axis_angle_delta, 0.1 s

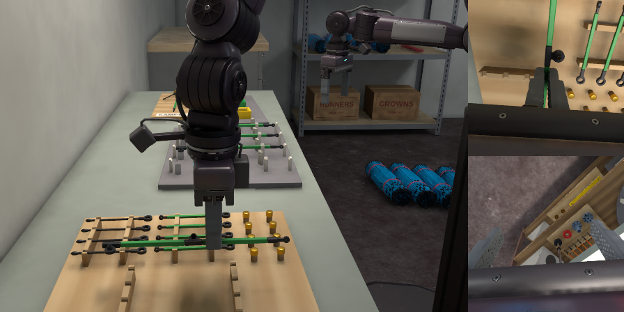R 352 -148 81, 0 0 -100, 0 100 0, 110. L 83 701 84, 1 0 -100, 68 -74 0, 5. Base. Camera -298 1131 412, 59 -73 -35, -78 -63 0

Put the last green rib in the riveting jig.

right position: 0.0 0.0 0.0; rotation: 0.72 -0.69 0.02 0.1
left position: 3.2 -5.0 -0.1; rotation: -0.09 0.12 -0.99 0.5; gripper: 0.0
base: 0.0 0.0 0.0
